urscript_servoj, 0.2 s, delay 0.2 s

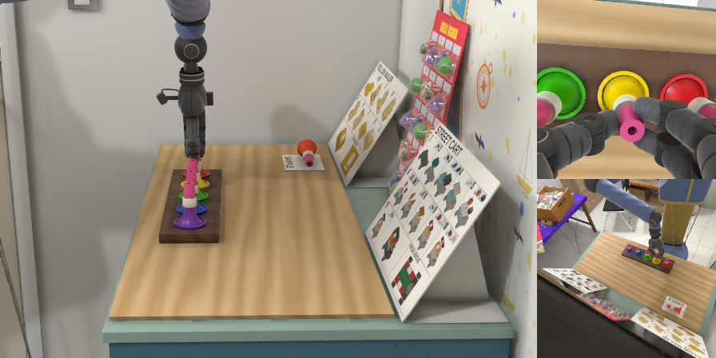R joints 102 34 -114 118 -65 0 95, 657 -103 125, 3 9 -100, 22 97 9, 10, tips 0 -16 175, 15 15 177, -15 16 177. Torso joints 775. Base. Camera 316 -2031 695, 25 92 -31, 96 -26 1
servoj([1.7843, 0.5959, -1.9914, 2.0627, -1.1350, -0.0069, 1.6562])
rq_move(239)
set_thumb([0.000, -0.016, 0.175])
set_index([0.015, 0.015, 0.177])
set_middle([-0.015, 0.016, 0.177])
set_torso([0.775])
set_base([0.000, 0.000, 0.0000])

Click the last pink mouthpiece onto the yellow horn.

servoj([1.7618, 0.5932, -1.9988, 2.0499, -1.1256, -0.0248, 1.6451])
rq_move(255)
set_thumb([0.000, 0.007, 0.163])
set_index([0.015, -0.003, 0.169])
set_middle([-0.015, -0.003, 0.170])
